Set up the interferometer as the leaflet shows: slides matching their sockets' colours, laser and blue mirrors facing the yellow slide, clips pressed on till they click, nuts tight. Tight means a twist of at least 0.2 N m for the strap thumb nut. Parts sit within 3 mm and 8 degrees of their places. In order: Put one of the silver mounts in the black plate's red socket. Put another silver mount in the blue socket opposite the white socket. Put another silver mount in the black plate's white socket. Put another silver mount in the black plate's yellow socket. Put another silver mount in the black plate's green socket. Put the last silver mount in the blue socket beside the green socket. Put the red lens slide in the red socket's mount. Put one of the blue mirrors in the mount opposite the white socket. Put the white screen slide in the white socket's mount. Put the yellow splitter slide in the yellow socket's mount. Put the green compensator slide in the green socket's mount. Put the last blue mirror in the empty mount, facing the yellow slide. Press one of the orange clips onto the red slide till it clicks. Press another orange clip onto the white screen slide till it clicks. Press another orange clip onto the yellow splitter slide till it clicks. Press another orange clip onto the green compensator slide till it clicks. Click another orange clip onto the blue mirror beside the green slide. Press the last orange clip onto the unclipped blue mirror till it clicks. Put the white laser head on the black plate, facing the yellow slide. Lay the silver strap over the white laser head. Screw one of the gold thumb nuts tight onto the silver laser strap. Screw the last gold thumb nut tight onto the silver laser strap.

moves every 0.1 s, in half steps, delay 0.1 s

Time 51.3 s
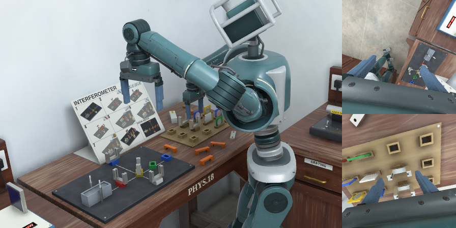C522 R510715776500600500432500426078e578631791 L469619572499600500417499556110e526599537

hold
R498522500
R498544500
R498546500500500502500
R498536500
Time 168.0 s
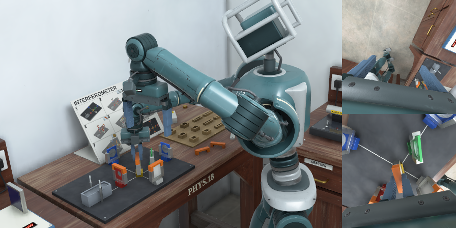C522 R448714671500600500600500504015e511664714 L475619528499600500417499556110e532599493

hold
R498500500500500500518
hold
R500500500
hold
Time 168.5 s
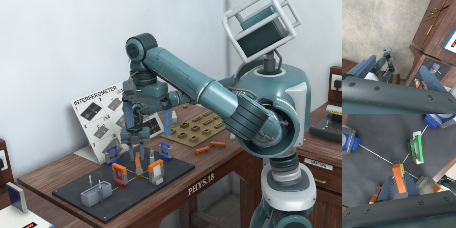C522 R448714671500600500600500504033e511664713 L475619528499600500417499556110e532599493

hold
hold
R504466502500498500540
R512432507500496500540
R530414522500492500540
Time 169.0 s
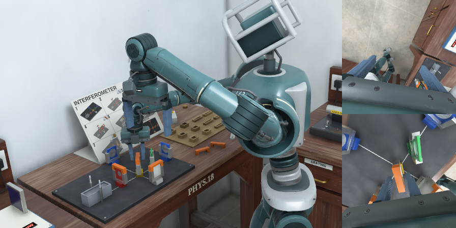C522 R449712672500600500600500505038e511663714 L475619528499600500417499556110e532599493

R553416540500488500536
R576444560500486500500
R593478571500484498500
R603500576500484496500
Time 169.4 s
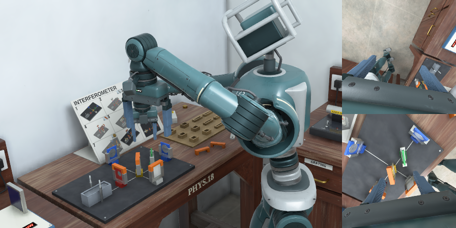C522 R459695680498600500599502512074e518657725 L475619528499600500417499556110e532599493

R603510576500486498500
R603520576500486498500
R601528574498484498500
R597540571498484498500
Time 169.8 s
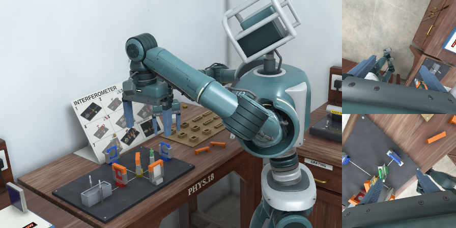C522 R482697696499600501597501523083e541654741 L475619528499600500417499556110e532599493

R591554567500486498500
R586568563500486498500
R578574558500486500500
R565576549500486500500
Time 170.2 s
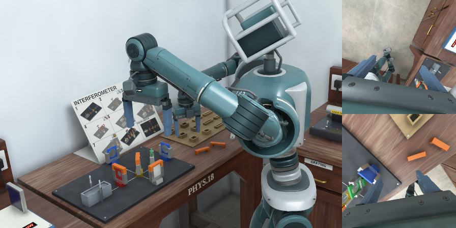C522 R502708710500600500594500534083e566644748 L475619528499600500417499556110e532599493

R551574538500488500500
R536564525500492500500
R521548516500494500500
R510526507
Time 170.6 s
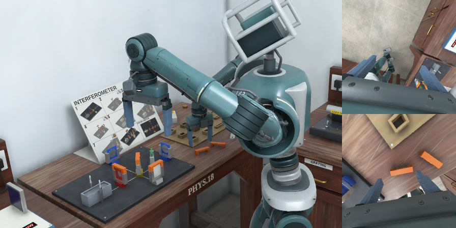C522 R514724718499600500591501542083e575637748 L475619528499600500417499556110e532599493

hold
R500500500
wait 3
R498500500
hold
hold
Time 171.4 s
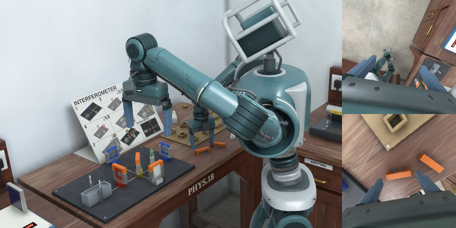C522 R515728719499600500590501543083e575637748 L475619528499600500417499556110e532599493

hold
R500516500502502500500
R500532500
R500534500500504500500
R500526500
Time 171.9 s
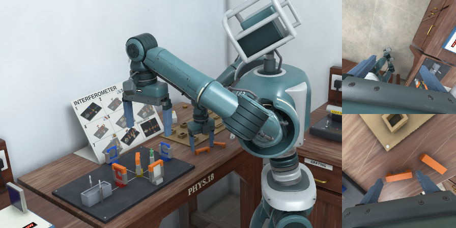C522 R514731719499600501590500543083e574639748 L475619528499600500417499556110e532599493

R500514500
hold
hold
R500500500500500500460
R500500500500500500460
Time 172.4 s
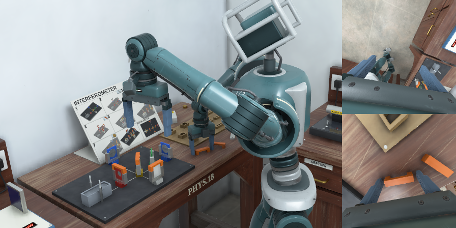C522 R514735719499600501591500541083e573641748 L475619528499600500417499556110e532599493

R500500500500500500460
R500500500500500500460
R500500500500500500460
R500500500500500500490
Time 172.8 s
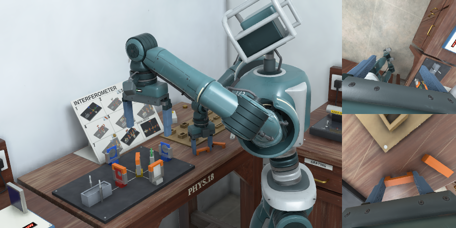C522 R514735719499600501591500541065e573641748 L475619528499600500417499556110e532599493

R500500500500500500490
R500500500500500500490
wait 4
R488468493500488498500
R475436484500474498500
R458416473500462500500
R443412464500452500500
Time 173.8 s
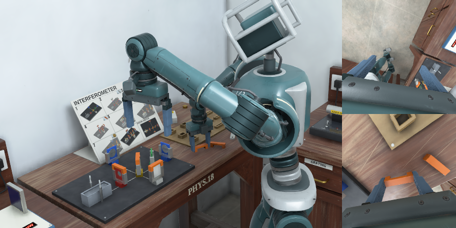C522 R512728717500600501587500550065e573641748 L475619528499600500417499556110e532599493

R427418454500446500500
R416428448500444500500e417546488
R408440443500444500500
R404452439500446500500
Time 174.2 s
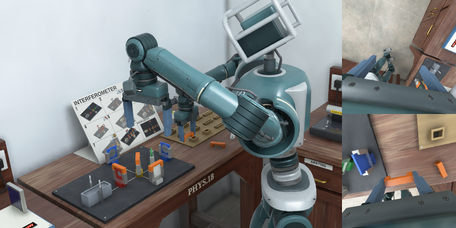C522 R497710708500600500561500579065e561647747 L475619528499600500417499556110e532599493

R400472436500446500500
R401490434500446500500
R410508441500450500500
R422520450500458502500
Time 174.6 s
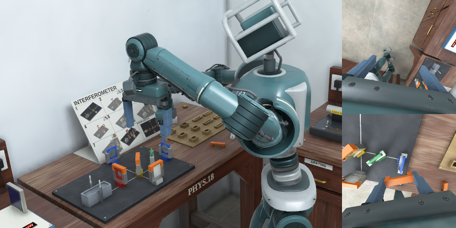C522 R475703695501600500524500597065e536656738 L475619528499600500417499556110e532599493

R441526463500468502500
R460528475500476502500
R481520487500486502500
hold
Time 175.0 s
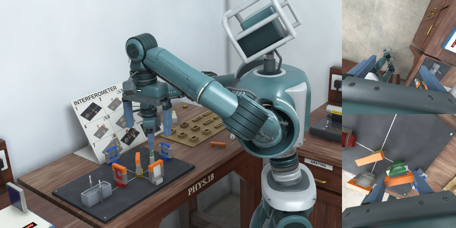C522 R462707686501600500498500600065e524660729 L475619528499600500417499556110e532599493

hold
hold
hold
hold
hold
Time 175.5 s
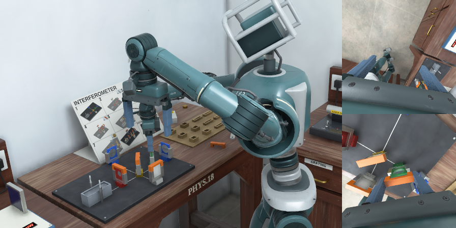C522 R461708686500600500496500600065e523660728 L475619528499600500417499556110e532599493

hold
R500500502
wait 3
R502502500
R502508498
R502512498
R500512498
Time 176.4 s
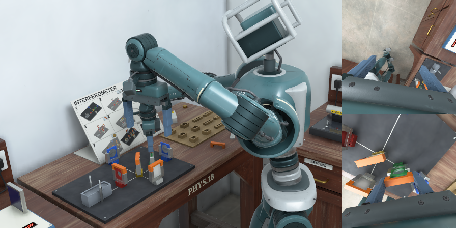C522 R462709686500600500496500600065e524661728 L475619528499600500417499556110e532599493

R500510500
R500510500
R500510500
R500510500
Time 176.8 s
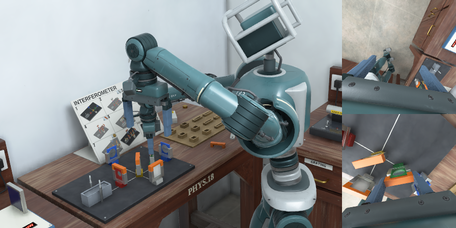C522 R462712686500600500496500600065e524662728 L475619528499600500417499556110e532599493

R500510500
R500510500
R500510500
R500510500
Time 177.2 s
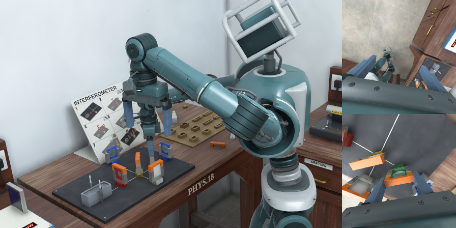C522 R461714686500600500496500600065e524662728 L475619528499600500417499556110e532599493

R502512500
R502516500500500500500
R502520500
R502524500
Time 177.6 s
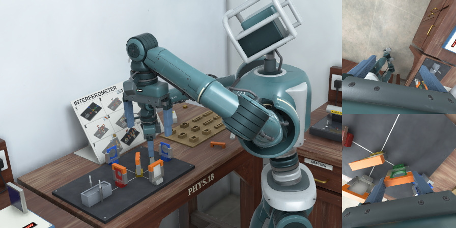C522 R461714686499600500496500600065e524663728 L475619528499600500417499556110e532599493

R502530500
R500530500
R498502502500500500500
hold
